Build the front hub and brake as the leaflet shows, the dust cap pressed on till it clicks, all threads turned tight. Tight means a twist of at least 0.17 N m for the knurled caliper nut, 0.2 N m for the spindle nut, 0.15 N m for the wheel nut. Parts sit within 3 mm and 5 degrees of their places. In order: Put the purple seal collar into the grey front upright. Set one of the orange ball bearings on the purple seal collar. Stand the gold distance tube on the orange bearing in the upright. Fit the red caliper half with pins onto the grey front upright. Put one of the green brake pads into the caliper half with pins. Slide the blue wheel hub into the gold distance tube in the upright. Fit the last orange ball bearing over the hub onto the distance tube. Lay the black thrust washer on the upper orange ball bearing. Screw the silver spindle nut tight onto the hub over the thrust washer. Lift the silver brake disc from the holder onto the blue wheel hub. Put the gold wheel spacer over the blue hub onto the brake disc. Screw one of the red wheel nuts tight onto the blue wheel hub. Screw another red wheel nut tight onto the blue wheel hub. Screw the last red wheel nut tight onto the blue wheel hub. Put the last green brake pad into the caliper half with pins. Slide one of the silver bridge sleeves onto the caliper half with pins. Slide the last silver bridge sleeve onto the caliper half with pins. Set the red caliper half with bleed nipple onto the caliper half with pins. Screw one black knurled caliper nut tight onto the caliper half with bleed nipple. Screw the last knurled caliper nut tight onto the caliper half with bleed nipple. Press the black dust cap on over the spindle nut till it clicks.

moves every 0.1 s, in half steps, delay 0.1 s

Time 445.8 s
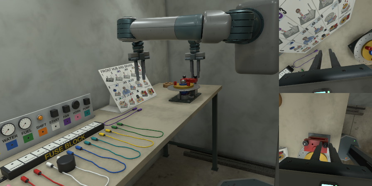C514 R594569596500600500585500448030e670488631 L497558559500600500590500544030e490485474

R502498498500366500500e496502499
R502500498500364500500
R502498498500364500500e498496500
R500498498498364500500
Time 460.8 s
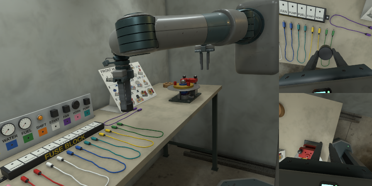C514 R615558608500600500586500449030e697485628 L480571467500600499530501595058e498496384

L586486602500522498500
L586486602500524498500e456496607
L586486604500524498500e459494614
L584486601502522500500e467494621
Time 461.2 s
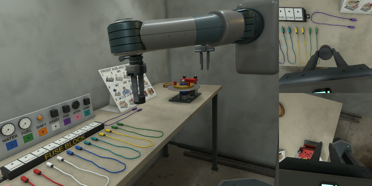C514 R615558608500600500586500449030e697485628 L493569483500600500542500591058e490497401

L584486601500522500500e470494627
L584484601502522500500
L586486602500522498500
L586486602500522498500
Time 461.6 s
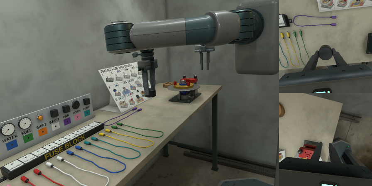C514 R615558608500600500586500449030e697485628 L510566504499600500555501583058e484495423

R502498498 L586486602500522498500
L584486601502522500500
L584486599502522500500e515494637
L584486599502524500500e527488638
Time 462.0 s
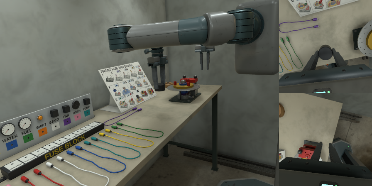C514 R615558608500600500586500449030e697485628 L524564523500600499566500575058e484495448

L584486599502524500500
L584486601502522500500
L584486601502522498500
L584486599502522498500
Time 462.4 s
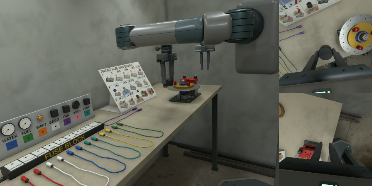C514 R615558608500600500586500449030e697484628 L539562541500600500576501565058e489493473

L582486599502522500500
L582486599502522500500
L580488597502522500500
L579490593502522500500e574492600
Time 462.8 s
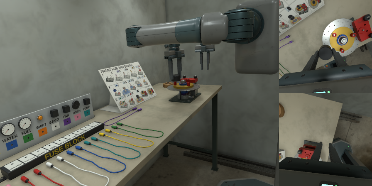C514 R615558608500600500586500449030e697484628 L554560559500600499584500554058e499492495

L567496579502518500500e563494579
Re494508501 L551506559502514500500
L530510536
hold
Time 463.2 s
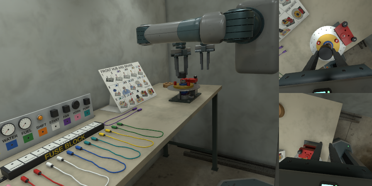C514 R615558608500600500586500449030e697484628 L566559575500600499590501544058e511491510

L503500504
hold
L502498496
hold
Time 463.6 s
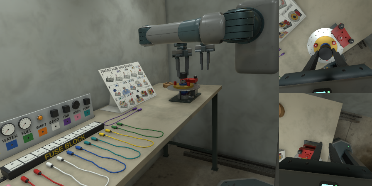C514 R615558608500600500586500449030e697485628 L568560577500600500591500542058e513492512

hold
L499498496
L497500494
hold
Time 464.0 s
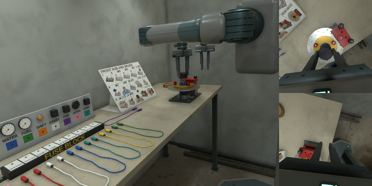C514 R615558608500600500586500449030e697485628 L568560577500600500591500542058e513492512

hold
hold
L501508496
L501516496
L501522496
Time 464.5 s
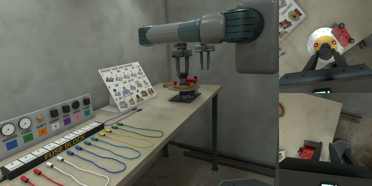C514 R615558608500600500586500449030e697485628 L567561577500600500591500542058e512493512

L500522498
L500528498
L500536498
L500534498
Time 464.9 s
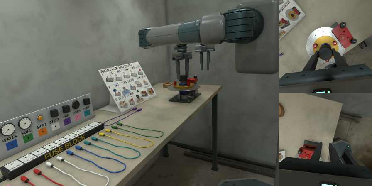C514 R615558608500600500586500449030e697485628 L567566577500600500591500542058e512495512

L501528496
L501522496
L500520498
L498522498
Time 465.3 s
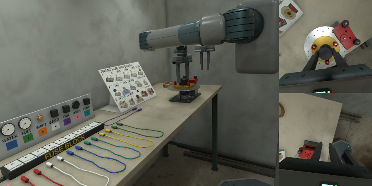C514 R615558608500600500586500449030e697485628 L568571577500600500591500542058e513499512

L498528498
L498528498
hold
hold
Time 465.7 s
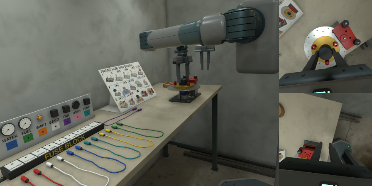C514 R615558608500600500586500449030e697485628 L568571577500600500591500542058e513499512

L499518496
L499510496
L499502496
L499494496
